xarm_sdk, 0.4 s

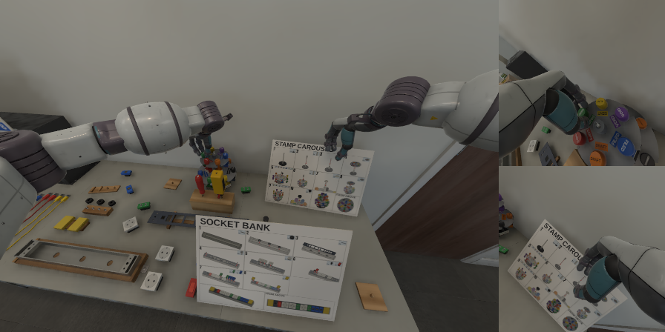R 687 -317 1088, -1 0 -100, 100 8 -1, 35, tips 21 30 153, 34 86 155, 9 86 155. L 817 216 982, 2 0 -100, -59 -81 -1, 20, tips 21 -36 153, 34 -76 155, 9 -77 155. Base. Head 0 42. Camera 195 0 1458, 74 0 -67, 0 -100 0
right.set_servo_cartesian([686.7, -317.0, 1087.9, -179.2, -0.2, 94.7])
right.set_gripper_position(252)
right.move_thumb(21.5, 30.3, 153.0)
right.move_index(33.9, 85.7, 154.8)
right.move_middle(9.2, 86.2, 154.6)
left.set_servo_cartesian([816.7, 215.8, 982.4, -179.3, -0.9, -36.4])
left.set_gripper_position(142)
left.move_thumb(21.3, -36.1, 153.1)
left.move_index(33.9, -76.1, 154.9)
left.move_middle(9.1, -76.7, 154.7)
base.move(0.0, 0.0, 0.0)
head.move(0.0, 42.1)

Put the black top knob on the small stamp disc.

right.set_gripper_position(253)
right.move_thumb(21.6, 30.2, 153.3)
right.move_index(34.0, 86.1, 154.8)
right.move_middle(9.3, 86.5, 154.7)
left.set_servo_cartesian([816.7, 215.8, 982.2, -179.3, -0.9, -36.4])
left.set_gripper_position(307)
left.move_thumb(21.3, -26.1, 153.1)
left.move_index(33.9, -89.1, 154.9)
left.move_middle(9.1, -89.2, 154.7)
base.move(-0.1, 0.2, 0.0)
